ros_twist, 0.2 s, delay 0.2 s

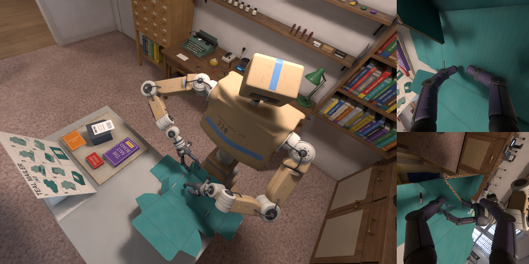R 262 -73 987, 9 83 -55, -26 56 79, 69, tips 0 -43 146, 0 42 147. L 350 -27 924, 10 -56 -82, -13 81 -57, 17, tips 0 15 145, 0 -18 147. Base. Camera 677 129 1932, -53 -30 -79, -64 75 15

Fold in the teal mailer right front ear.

right_twist: {linear: {x: 0.008, y: -0.133, z: 0.004}, angular: {x: 0.10, y: -0.04, z: -0.14}}
right_gripper: {position: 0.068}
right_thumb: {thumb_x: 0.000, thumb_y: 0.000, thumb_z: 0.000}
right_index: {index_x: 0.000, index_y: 0.000, index_z: 0.000}
left_twist: {linear: {x: -0.003, y: -0.004, z: 0.001}, angular: {x: 0.00, y: 0.00, z: 0.00}}
left_gripper: {position: 0.045}
left_thumb: {thumb_x: 0.000, thumb_y: 0.005, thumb_z: -0.006}
left_index: {index_x: 0.000, index_y: 0.000, index_z: 0.000}
cmd_vel: {linear: {x: 0.001, y: 0.000}, angular: {z: 0.00}}
